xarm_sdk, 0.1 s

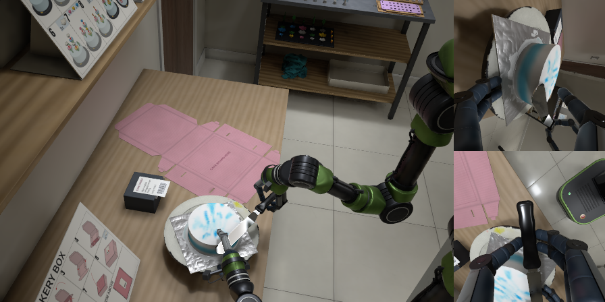R 462 -183 183, 10 -11 -99, -85 50 -14, 17, tips 0 -17 145, 12 17 146, -12 17 146. L 571 2 146, 37 -76 -54, 23 -48 84, 91, tips 0 56 145, 12 -52 147, -12 -52 147. Base. Camera 487 739 1221, 9 -73 -68, -98 -17 5
right.set_servo_cartesian([461.5, -183.2, 182.9, -171.9, -2.7, -121.0])
right.set_gripper_position(117)
right.move_thumb(0.0, -17.4, 144.6)
right.move_index(11.5, 16.9, 145.6)
right.move_middle(-11.5, 17.2, 145.7)
left.set_servo_cartesian([570.7, 2.3, 145.7, 122.4, 0.0, 26.0])
left.set_gripper_position(611)
left.move_thumb(0.0, 55.6, 145.1)
left.move_index(11.5, -52.2, 146.8)
left.move_middle(-11.5, -52.2, 146.7)
base.move(0.0, 0.0, 0.0)

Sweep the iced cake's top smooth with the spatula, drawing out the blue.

right.set_servo_cartesian([461.9, -182.8, 181.7, -172.2, -2.9, -121.0])
right.set_gripper_position(16)
right.move_thumb(0.0, 1.2, 137.3)
right.move_index(11.5, 0.5, 139.0)
right.move_middle(-11.5, -0.3, 138.2)
left.set_servo_cartesian([570.3, 2.0, 142.0, 122.3, 0.1, 26.0])
left.set_gripper_position(668)
left.move_index(11.5, -61.2, 145.8)
left.move_middle(-11.5, -61.3, 145.7)
